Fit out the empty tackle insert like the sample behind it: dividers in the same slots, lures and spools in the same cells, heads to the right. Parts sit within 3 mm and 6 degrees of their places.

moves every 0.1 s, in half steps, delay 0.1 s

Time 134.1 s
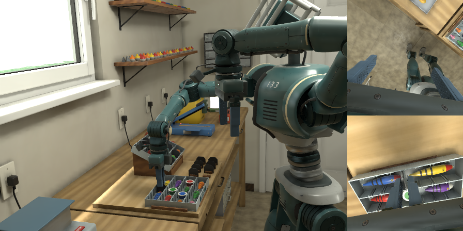C513 R484631565501600499526501596012e516552629 L535556469501600500490500600110e596500427

R512428514
R530450536
R549476562
R567492582e549486587
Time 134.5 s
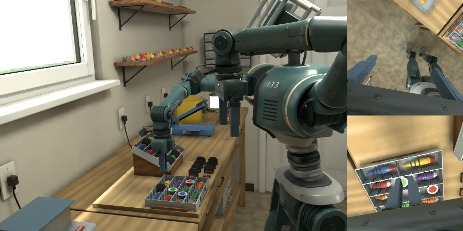C513 R492620575500600499526501596012e520546639 L535556469501600500490500600110e596500427

R578504594e562490594 Le500500500
R580518597502500499500
R579534595
R573544589
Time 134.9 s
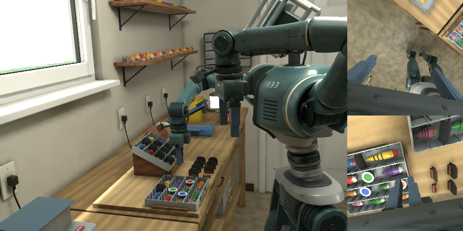C513 R507623593500600499527501596012e536546659 L535556469501600500490500600110e596500427

R561546571
R539532545
R517516522
hold
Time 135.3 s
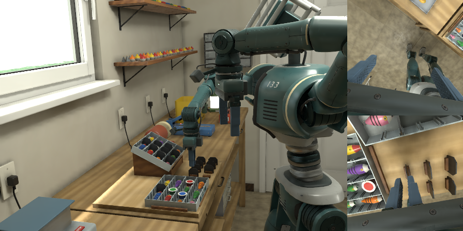C513 R516630604501600499527501596012e547549667 L535556469501600500490500600110e596500427

R501502502
hold
hold
R500508500
R501518502
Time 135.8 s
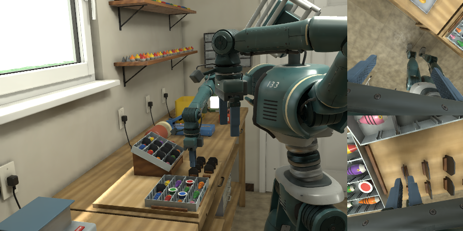C513 R516631604501600499527500596012e547550667 L535556469501600500490500600110e596500427

R501526502
R500526500
R500520500
R500512500
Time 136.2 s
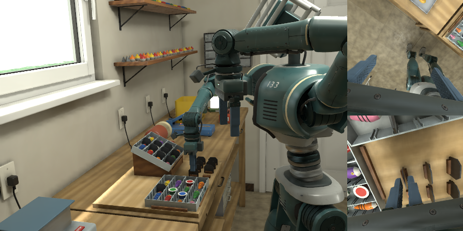C513 R516636604501600499527500596012e546552666 L535556469501600500490500600110e596500427

hold
R500502500500500500488
R500500500
hold
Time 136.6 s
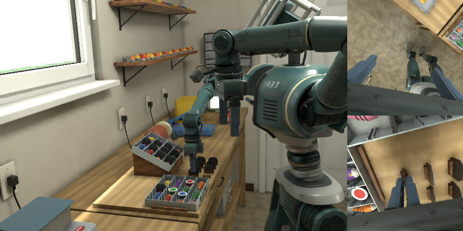C513 R516637604501600499527500596002e546552666 L535556469501600500490500600110e596500427

hold
R500496500
R500484500
R500468500
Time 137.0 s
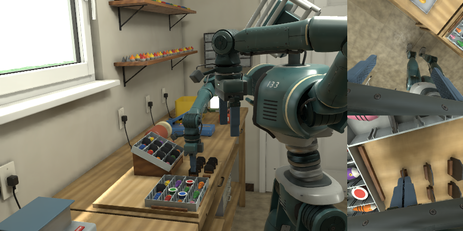C513 R516635604501600499527500596001e546551667 L535556469501600500490500600110e596500427

R499446498
R496430493e507472505 Le498500501
R488444470
R474470446
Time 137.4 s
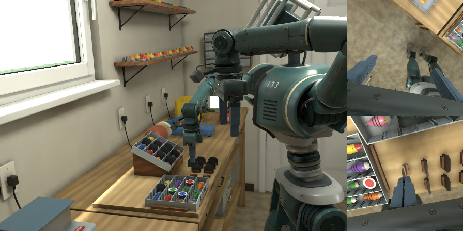C513 R515623601501600499527500596001e546547667 L535556470501600500490500600110e596500427

R460488421
R454498402
R450500391e411498403
R449500389e423496404
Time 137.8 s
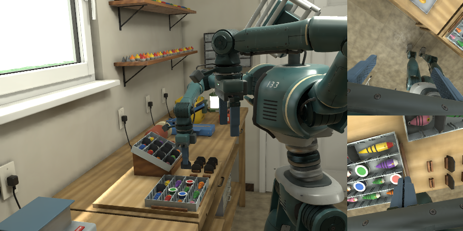C513 R504622579501600500527499596001e528546650 L535556469501600500490500600110e596501427

R448500392e435502401
R450504395e446506400
R457518412
R467526434
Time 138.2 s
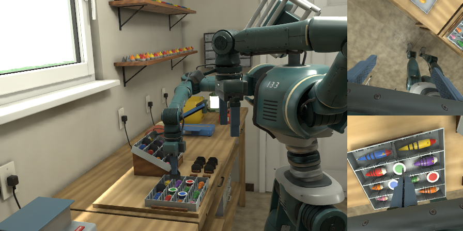C513 R495623560501600500527499596001e516547629 L535556469501600500490500600110e596501427

R481528462
R493520488
R498512501
hold
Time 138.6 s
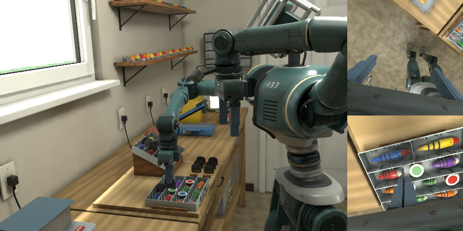C513 R493628555501600500527500596001e514550623 L535556469501600500490500600110e596501427

hold
hold
R500502500
R502504499
R502506499
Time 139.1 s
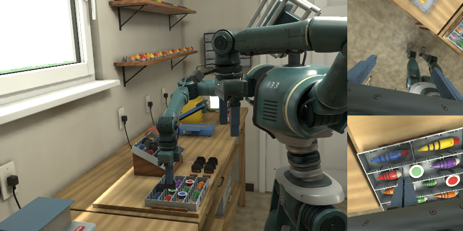C513 R493628556501600500527500596001e514551624 L535556469501600500490500600110e596501427

R502508499
R500510500
R500510500
R499510498
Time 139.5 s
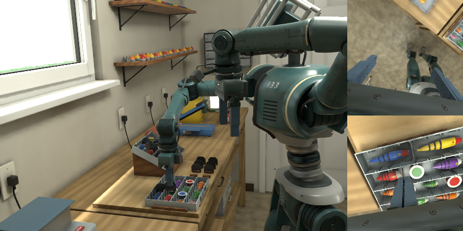C513 R493630555501600500527500596001e514552623 L535556469501600500490500600110e596501427

R500510500
R500510500
R500510500
R500510500
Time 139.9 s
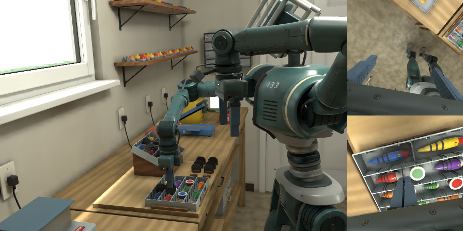C513 R493632555501600500527500596001e514553623 L535556469501600500490500600110e596501427

R500510500
R500510500
R500510500
R500510500
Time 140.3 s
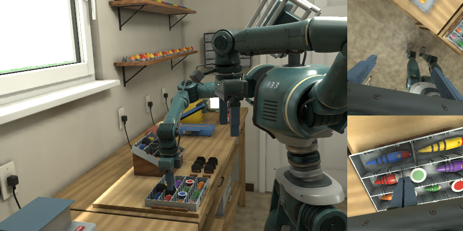C513 R493634555501600500527500596001e514554622 L535556469501600500490500600110e596501427

R500510500
R500508500
hold
hold
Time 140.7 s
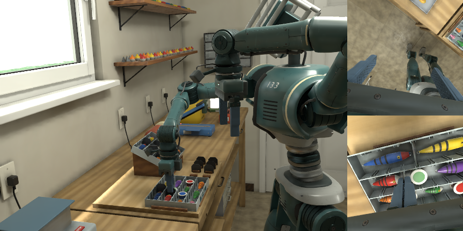C513 R493636555501600500527500596001e514555622 L535556469501600500490500600110e596501427

R500502500500500500511
hold
hold
hold
R500496500
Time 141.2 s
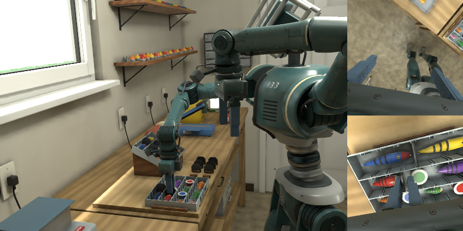C513 R493636555501600500527500596012e514555622 L535556469501600500490500600110e596501427

R500484500
R500470500
R500460500
R502460503
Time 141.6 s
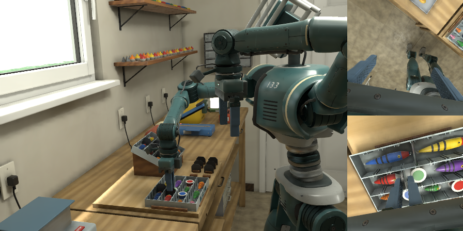C513 R493632555501600500527500596012e514552623 L535556469501600500490500600110e596501427

R511476515
R523492533
R542500562
R556502583
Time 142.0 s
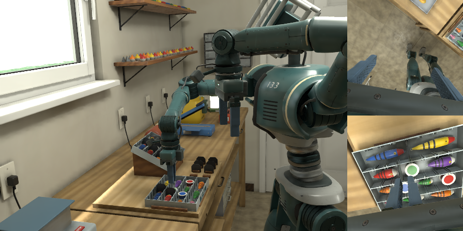C513 R498627563501600500527500596012e517550632 L535556469501600500490500600110e596501427

R565502594
R567500595500500500500e557490597
R567500595e570486591
R568500597
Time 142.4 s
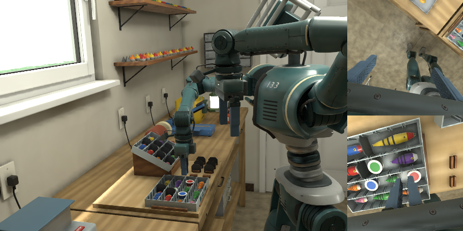C513 R511627580500600499527501596012e530548652 L535556469501600500490500600110e596501427

R569502599
R566502596
R563506591
R558510582
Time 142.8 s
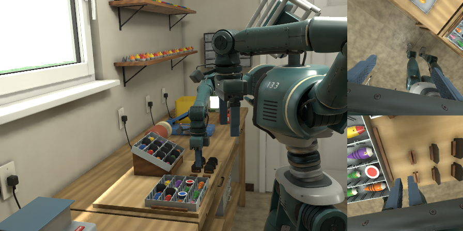C513 R525628601500600499527501596012e552549670 L535556469501600500490500600110e596501427

R541514557
R523514533
R508508514
hold
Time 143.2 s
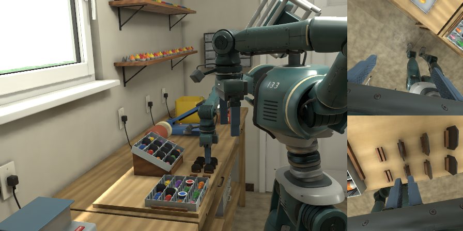C513 R533630612501600499527501596012e565551676 L535556469501600500490500600110e596501427

hold
hold
R500510500
R501520502
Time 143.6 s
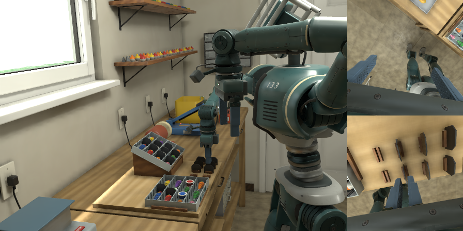C513 R533631612501600499527501596012e564551676 L535556469501600500490500600110e596501427

R501526502
R500526500
R500520500
R500512500
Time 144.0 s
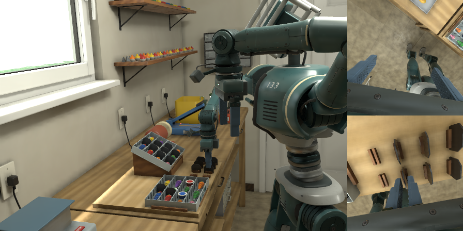C513 R533636612501600499527501596012e562552675 L535556469501600500490500600110e596501427

hold
R500500500500502500488
R500500500
R500500500500500500500
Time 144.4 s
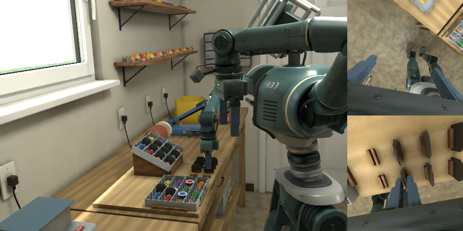C513 R533637612501600499527501596002e562552675 L535556469501600500490500600110e596501427

hold
R500498500
R500486500
R500468500
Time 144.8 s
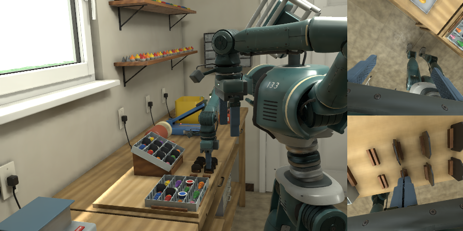C513 R533635612501600499527501596001e563552675 L535556469501600500490500600110e596501427

R499448498
R494438494
R478456473e464484488
R457482448e420478467
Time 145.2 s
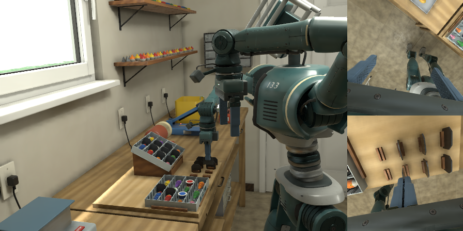C513 R531625610501600499527501596001e563549675 L535556470500600500490500600110e596501427

R434496424e383484444
R422500406e373486425
R417500398
R417500398
